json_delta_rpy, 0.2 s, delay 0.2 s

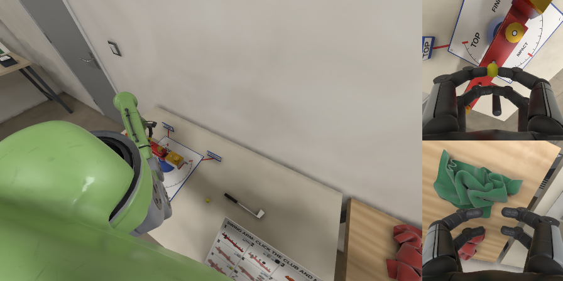R 227 -644 196, 0 0 -100, -31 95 0, 28, tips 18 -22 130, 18 22 130, -18 22 130, -18 -22 130. L 353 590 198, 0 -1 -100, -88 -47 0, 12, tips 19 13 131, 18 -15 131, -18 -6 131, -18 5 131. Base. Camera 96 38 851, 52 31 -79, 51 -86 0

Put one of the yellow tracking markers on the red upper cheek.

{"right": {"grip": 0.23}, "left": {"position": {"x": -0.3, "y": 0.4, "z": -0.8}, "grip": 0.00}}
